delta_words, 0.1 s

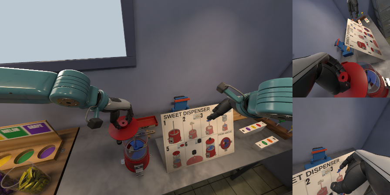R 271 286 292, -29 91 29, 72 0 70, 29, tips 16 17 124, 15 78 126, 7 44 74. L -90 313 267, 0 100 0, -67 0 -74, 25, tips 15 -24 124, 22 -65 126, 4 -64 125. Base. Camera 598, 0 58 82, 100 0 0

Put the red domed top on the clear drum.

R right 0 open 1t500500500m500500500 L right 34 down 8 near 6 tipaway 0 close 15t502474492i498519493m501508497
